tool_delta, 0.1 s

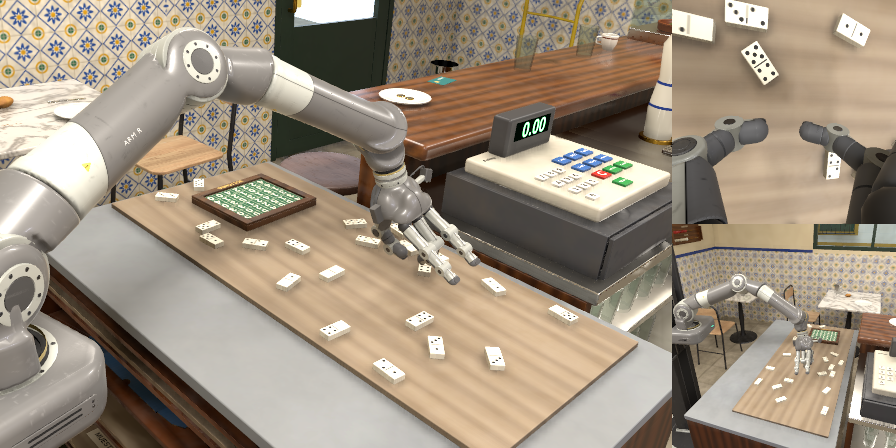R 196 665 1230, 34 94 6, 66 -19 -73, 31, tips 0 -28 158, 30 124 157, 0 26 160, -30 124 157. Base. Camera 738, 3 44 90, 100 -7 0

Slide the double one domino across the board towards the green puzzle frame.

R540538516499516503499t500500500i500500500m500500499r500500500 B500500500
